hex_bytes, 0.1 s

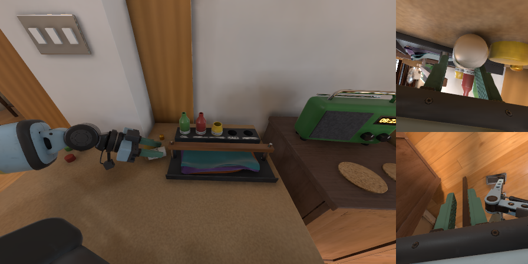R 435 313 -154, 0 100 1, -37 1 -93, 20. L -142 339 334, 81 52 27, -32 0 95, 43. Base. Head 22 38. Camera 375, 0 62 79, 100 0 0

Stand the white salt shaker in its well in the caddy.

800800800800800800D1C8147FB8138008008009C5800800800800800
